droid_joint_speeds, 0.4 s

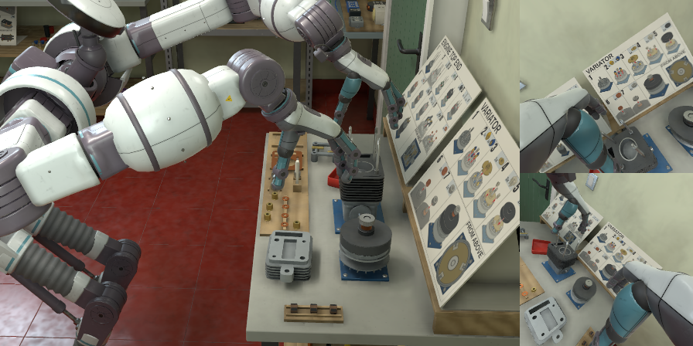R joints -11 105 68 101 100 -70 7, 719 -445 286, 0 0 -100, 94 34 0, 111, tips 21 -8 153, 30 124 155, 6 124 155. L joints 147 13 -94 82 75 -81 71, 851 -136 260, 0 0 -100, -100 0 0, 111, tips 21 8 153, 30 -124 155, 6 -124 154. Torso joints 276. Base. Camera 686 -1513 896, -5 87 -49, 100 5 -1

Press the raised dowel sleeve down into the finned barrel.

[0.00, 0.00, 0.00, 0.00, 0.00, 0.00, 0.00, 0.07, 0.000, 0.000, 0.000, 0.000, 0.000, 0.000, 0.000, 0.000, 0.000, 0.00, 0.00, 0.00, 0.00, 0.00, 0.00, 0.00, 0.29, 0.000, 0.012, -0.002, -0.020, -0.015, -0.005, 0.005, 0.169, -0.135, 0.000, 0.000, 0.000, 0.000]
